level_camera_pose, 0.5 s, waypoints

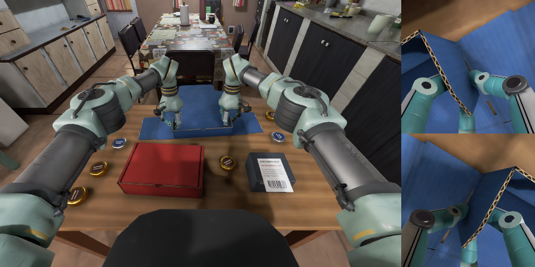R 120 479 545, 1 100 -7, -100 0 -9, 0, tips 0 -8 145, 4 5 145, -5 5 145. L -113 482 525, 2 99 -14, -100 1 -9, 0, tips 0 7 144, 4 -5 144, -5 -5 145. Base. Head 0 45. Camera 517, 0 71 70, 100 0 0
R530620386501600493400500491000t500500500i500500500m500500500 L472620381502599486400501491000t500500500i500500500m500500500 B500500500 E500500

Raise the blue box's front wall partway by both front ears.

R530619385501600492400500491044t500530477i467478465m535478463 L472620380502599486400501491042t500471478i468521465m533521465
